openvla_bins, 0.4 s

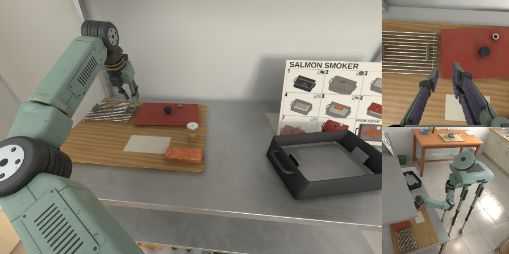R -236 -120 667, 2 52 86, 100 3 -4, 28. Base. Head 6 38. Camera 457, 0 -79 -62

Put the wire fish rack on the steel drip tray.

91 128 161 129 132 132 60 128 128 128 128 128
